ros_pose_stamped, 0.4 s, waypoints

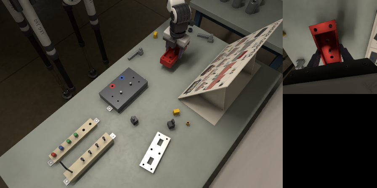R 673 202 58, 0 0 -100, 99 10 0, 58. Base. Camera 1019 -389 823, -35 36 -87, 74 67 -2
pose: {position: {x: 0.6728, y: 0.2025, z: 0.0585}, orientation: {x: -0.670, y: -0.742, z: 0.000, w: 0.003}}
gripper: {position: 0.0578}
base: {forward: 0.0000, left: 0.0000, turn_left: 0.000}

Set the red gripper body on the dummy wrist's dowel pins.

pose: {position: {x: 0.6558, y: 0.0641, z: 0.0890}, orientation: {x: -0.687, y: -0.727, z: -0.001, w: 0.004}}
gripper: {position: 0.0478}
base: {forward: 0.0000, left: -0.0001, turn_left: 0.000}
